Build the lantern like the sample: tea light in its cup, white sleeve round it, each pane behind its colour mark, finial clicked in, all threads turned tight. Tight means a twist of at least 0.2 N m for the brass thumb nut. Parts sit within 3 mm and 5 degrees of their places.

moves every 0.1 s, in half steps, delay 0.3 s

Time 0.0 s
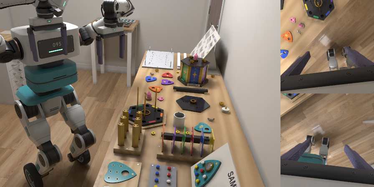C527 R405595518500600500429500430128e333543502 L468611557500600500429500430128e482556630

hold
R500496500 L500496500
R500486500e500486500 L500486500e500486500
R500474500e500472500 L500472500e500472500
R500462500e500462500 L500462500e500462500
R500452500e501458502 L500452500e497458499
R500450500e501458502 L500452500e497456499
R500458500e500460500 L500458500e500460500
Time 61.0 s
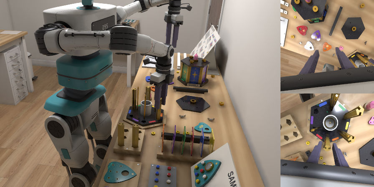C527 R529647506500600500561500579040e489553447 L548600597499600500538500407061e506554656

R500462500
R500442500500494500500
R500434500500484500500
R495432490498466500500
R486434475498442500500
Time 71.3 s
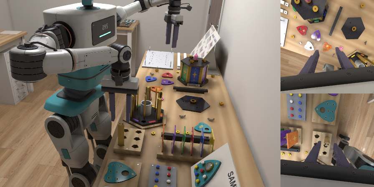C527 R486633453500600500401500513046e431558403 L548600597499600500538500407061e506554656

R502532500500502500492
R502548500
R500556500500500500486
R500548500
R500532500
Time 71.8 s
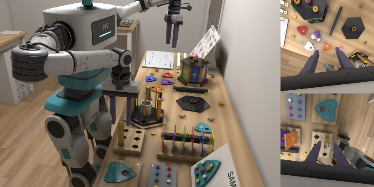C527 R487640453500600500401500514046e432559403 L548600597500600500538500407061e506554656

R500516500
hold
R500500500
R500500500500500500487
hold
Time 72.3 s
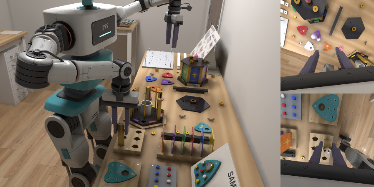C527 R487647453500600500401500514032e434563403 L548600597499600500538500407061e506554656

hold
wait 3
R500488500
R500474500
R500460502
R502452504
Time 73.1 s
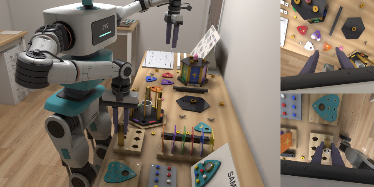C527 R487647453500600500401500514025e433562403 L548600597499600500538500407061e506554656

R511454519
R521464540e549472514
R537480567
R549492590
R552500600500500500500
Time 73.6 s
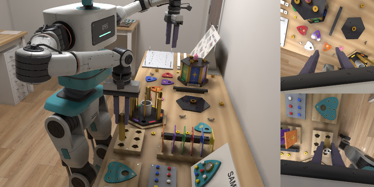C527 R489635458500600500401500514025e437557404 L548600597500600500538500407061e506554656

R552504602
R554506603
R552508600e591500573
R545514586e573500570
R535520565e552512554
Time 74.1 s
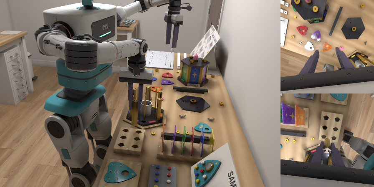C527 R503635484499600499401499514025e468555419 L548600597500600500538500407061e506554656

R519526536e528518530
R507528513
R502518502
R500506500
hold
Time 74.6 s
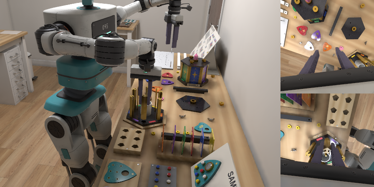C527 R510641498500600500401500514025e480558432 L548601597499600500538500407061e506554656

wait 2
R500504500
R500508500
R500510500
R500510500
R500510500
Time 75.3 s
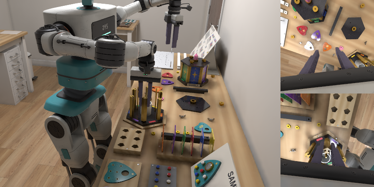C527 R511642498500600500401500514025e480559432 L548600597500600500538500407061e506554656

R500512500
R500512500
R500510500
R500506500
hold
